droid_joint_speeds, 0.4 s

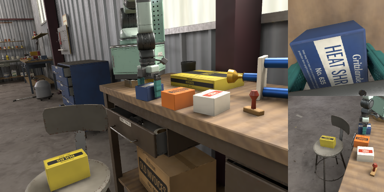R joints -34 53 0 127 8 0 54, 293 166 904, 0 0 -100, 46 89 0, 94. Camera 1166 509 1122, -89 -38 -24, -37 92 -8

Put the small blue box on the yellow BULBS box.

[0.00, 0.00, 0.00, 0.00, 0.00, 0.00, 0.00, 0.06]
